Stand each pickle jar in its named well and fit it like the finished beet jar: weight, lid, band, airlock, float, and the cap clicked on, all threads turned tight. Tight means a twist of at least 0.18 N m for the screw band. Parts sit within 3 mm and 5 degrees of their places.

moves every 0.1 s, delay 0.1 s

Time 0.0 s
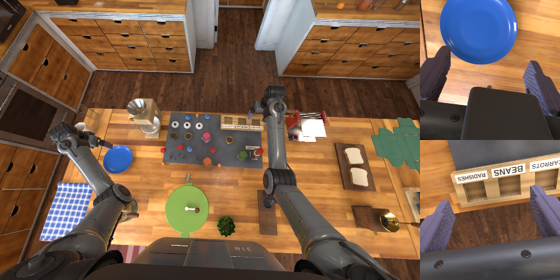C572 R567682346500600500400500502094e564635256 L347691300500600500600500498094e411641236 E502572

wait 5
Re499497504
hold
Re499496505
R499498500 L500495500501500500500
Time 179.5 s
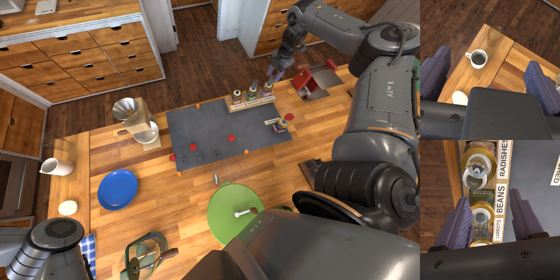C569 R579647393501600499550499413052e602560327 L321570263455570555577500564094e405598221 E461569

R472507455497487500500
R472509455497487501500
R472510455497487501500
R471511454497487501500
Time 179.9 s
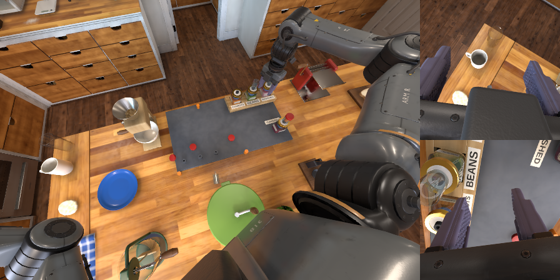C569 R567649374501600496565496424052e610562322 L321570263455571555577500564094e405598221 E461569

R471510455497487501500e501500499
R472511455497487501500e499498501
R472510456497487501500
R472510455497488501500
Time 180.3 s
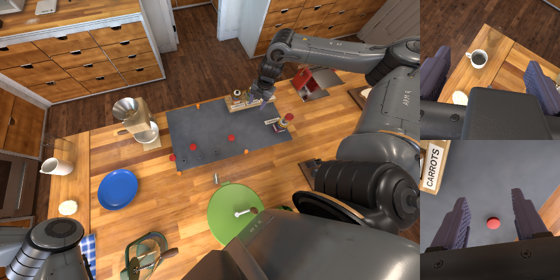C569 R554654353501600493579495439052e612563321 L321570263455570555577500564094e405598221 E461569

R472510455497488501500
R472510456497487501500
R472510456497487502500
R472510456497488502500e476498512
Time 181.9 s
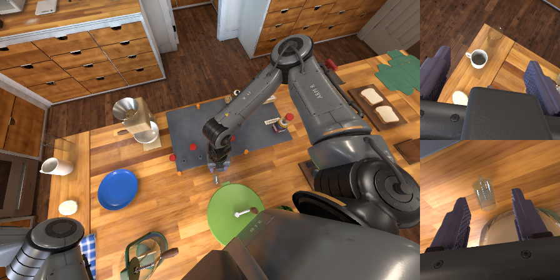C569 R506675276503598480599499511052e552573335 L321570263455571555577500564094e406598221 E461569

hold
R500501500499500500500
hold
hold
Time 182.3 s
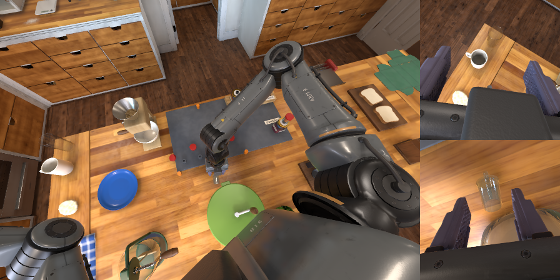C569 R505678274503598479599500512052e549575334 L321570263455571555577500564094e405598221 E461569

hold
R500503498497500500500
R500508495493500499500
R500515492489501499500
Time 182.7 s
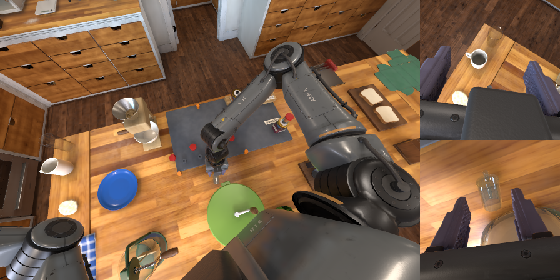C569 R505679273503597476599500512052e550576334 L321570263455570555577500564094e406598221 E461569

R499519490486501499500
R501520490489500498500
R501520491495500499500
R500518493
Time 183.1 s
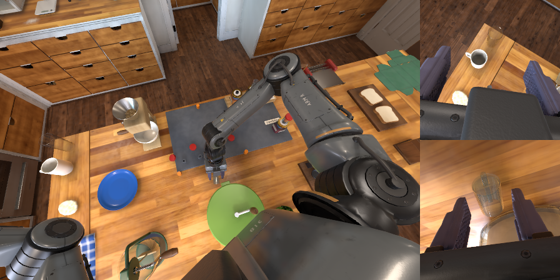C569 R505689269505591460599500512052e552585333 L321570263455570555577500564094e405598221 E461569

R501514495500500500478
R501507499
R500502500
hold
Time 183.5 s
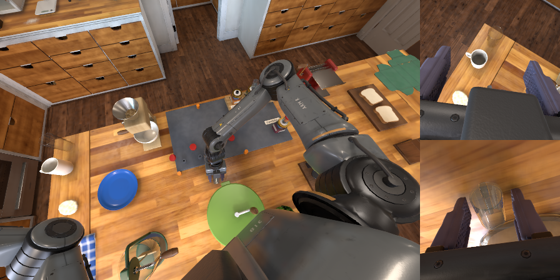C569 R505693268505591460599500512044e551588332 L321570263455571555577500564094e405598221 E461569

hold
hold
R500499500
R500493502e501493502
R499484505e503486504
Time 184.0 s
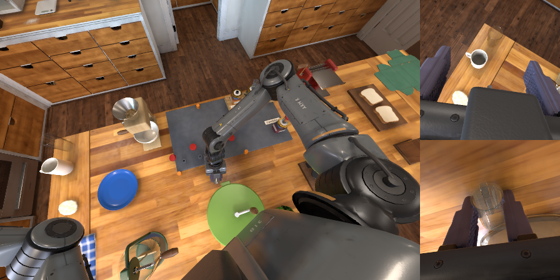C569 R505692268505591460599500512033e551588332 L321570263455571555577500564094e405598221 E461569

R498474514501497501500e505478505
R497469525501492501500
R496476538502485501500
R495487547504479501500
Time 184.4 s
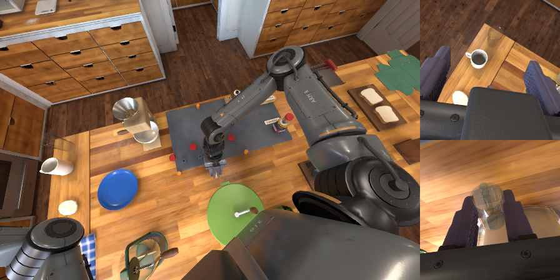C569 R504681276507592462598501521033e553579334 L321570263455571555577500564094e405598221 E461569

R494494551504475501500
R494498553503474501500
R494499555503473501500e478481497
R494499555502473500500e477487496
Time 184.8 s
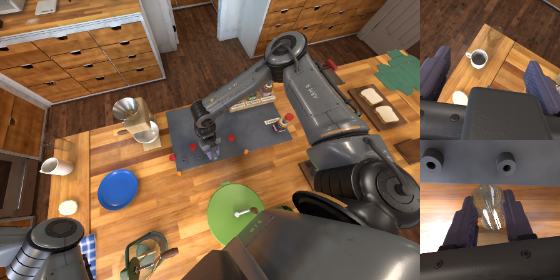C569 R502678299518594471583501555033e548570334 L321570263455570555577500564094e406598221 E461569

R493498554501473499500e478497494
R494499553500473498500e474498492
R494499553500473497500e468495490
R494500553499473497500e465495488
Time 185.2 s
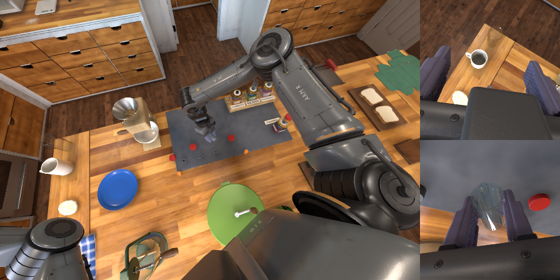C569 R499678324530594482554499584033e537566332 L321570263455570555577500564094e405598221 E461569

R494504549499476497500e467504486
R495511542499480497500e471517486
R498521527499486498500e478525489
R499528514499492499500e486529490
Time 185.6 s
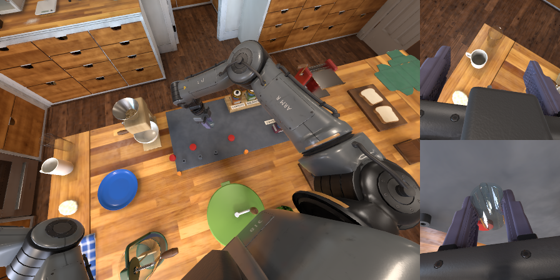C569 R496681344539592491523500597033e523569325 L321570263455570555577500564094e406598221 E461569

R500524505500496499500e493527493
R501515501500499500511
R500506500500500500500
hold
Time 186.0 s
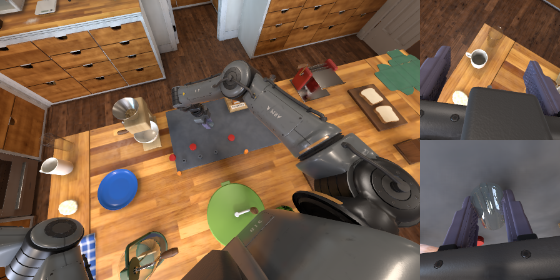C569 R496689346540591492518500598033e519579322 L321570263455570555577500564094e405598221 E461569

hold
hold
hold
R500501500500500501500
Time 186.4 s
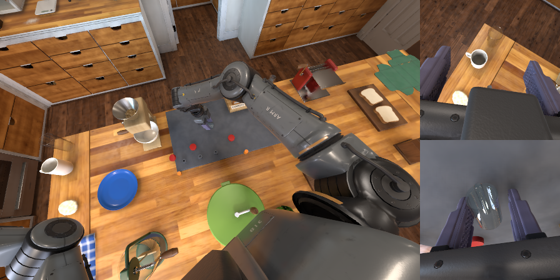C569 R496689346540591492518500598044e518579322 L321570263455571555577500564094e405598221 E461569

R501501500501500504500
R501501500502500507500
R501502501502500513500e542492521
R499503500503500520500
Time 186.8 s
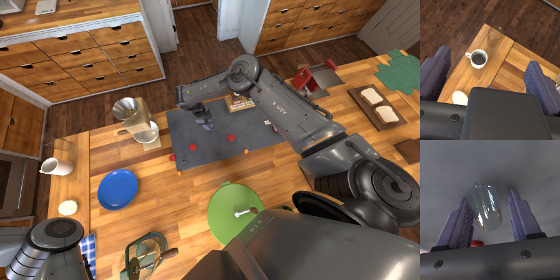C569 R496690346533594494518500598044e524577325 L321570263455570555577500564094e405598221 E461569

R500501501504500523500
R499500500504500524500e567497516
R498500499504500525500e572506509
R499500499504500525500
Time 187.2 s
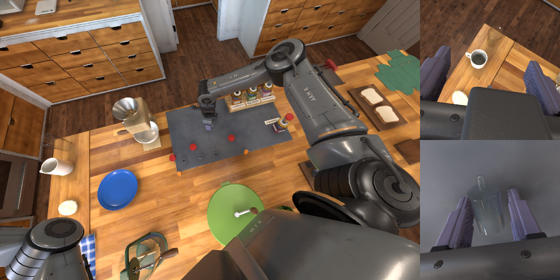C569 R496690346493600501518500598044e558575335 L321570263455571555577500564094e406598221 E461569

R500498500505500525500
R499498500505500525500
R499498500504500525500
R499498500504500525500
